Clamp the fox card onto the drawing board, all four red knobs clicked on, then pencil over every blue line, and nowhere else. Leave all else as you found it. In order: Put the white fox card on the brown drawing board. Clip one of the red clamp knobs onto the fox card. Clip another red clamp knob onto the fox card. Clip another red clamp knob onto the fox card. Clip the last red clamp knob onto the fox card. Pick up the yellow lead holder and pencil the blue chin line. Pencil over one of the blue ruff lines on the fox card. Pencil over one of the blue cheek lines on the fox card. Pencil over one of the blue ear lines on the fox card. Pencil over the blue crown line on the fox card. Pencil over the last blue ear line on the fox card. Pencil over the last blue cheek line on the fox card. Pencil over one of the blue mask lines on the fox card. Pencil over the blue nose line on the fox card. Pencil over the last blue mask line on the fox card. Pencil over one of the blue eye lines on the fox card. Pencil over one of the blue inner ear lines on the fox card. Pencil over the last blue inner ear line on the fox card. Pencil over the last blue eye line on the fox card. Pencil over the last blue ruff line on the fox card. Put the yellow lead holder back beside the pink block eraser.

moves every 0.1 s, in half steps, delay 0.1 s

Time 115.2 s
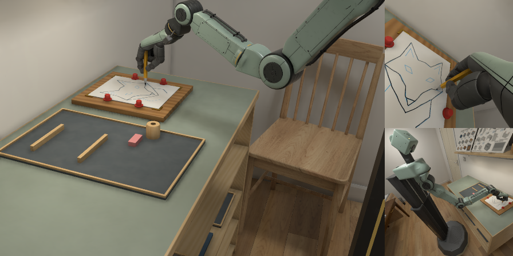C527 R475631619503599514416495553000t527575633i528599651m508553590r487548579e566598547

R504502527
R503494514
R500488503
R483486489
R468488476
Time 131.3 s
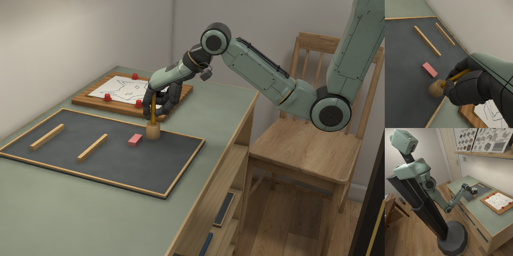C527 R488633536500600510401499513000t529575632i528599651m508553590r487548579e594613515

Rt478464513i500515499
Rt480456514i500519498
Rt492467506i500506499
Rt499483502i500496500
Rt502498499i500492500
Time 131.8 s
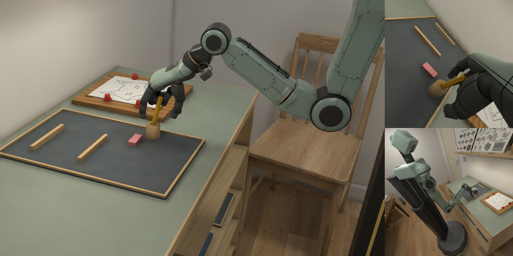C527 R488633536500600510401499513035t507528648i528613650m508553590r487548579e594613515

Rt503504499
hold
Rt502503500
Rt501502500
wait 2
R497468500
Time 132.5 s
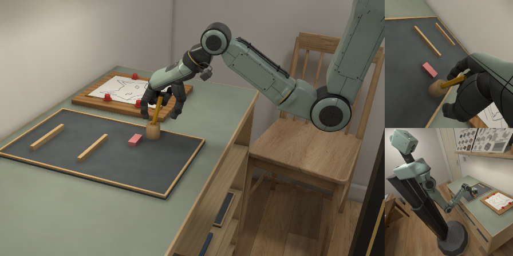C527 R488633536500600510401499513028t511533647i527608650m508553590r487548579e594613515

R497434500
R497410500
R500398503
R504398524
R510406550
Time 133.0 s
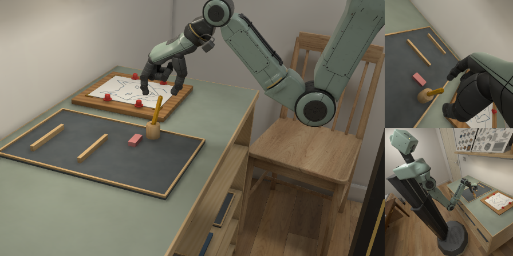C527 R488610538499599510401498513028t511533647i528608650m508553590r487548579e581610519

R514418571
R515430581
R514442574
R511456557
R506476531
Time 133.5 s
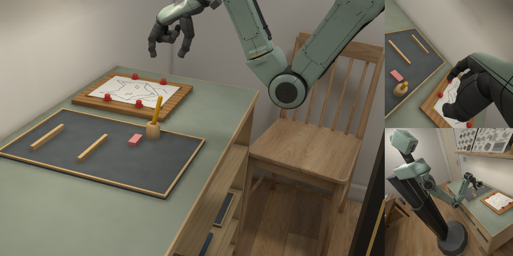C527 R492592557500600510401498513028t511533647i528608650m508553590r487548579e569604531

hold
hold
hold
hold
hold
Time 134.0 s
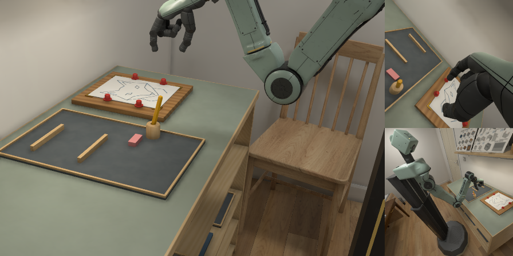C527 R492591558500600510401499513028t511533647i528608650m508553590r487548579e568603532

hold
hold
hold
hold
hold
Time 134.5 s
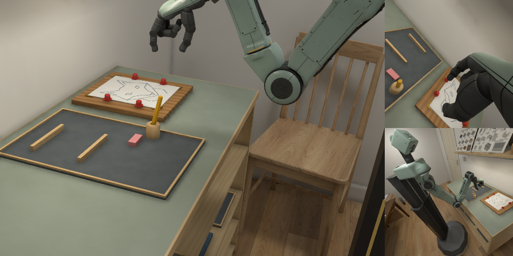C527 R492591558500600510401499513028t511533647i528608650m508553590r487548579e568603532

hold
hold
hold
hold
hold
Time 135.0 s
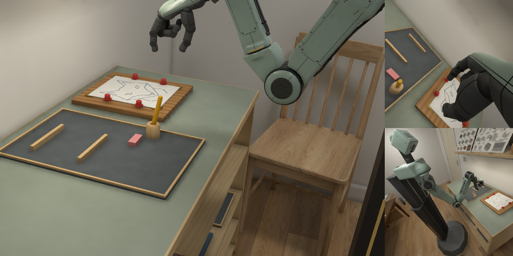C527 R492591558500600510401499513028t511533647i528608650m508553590r487548579e568603532

done
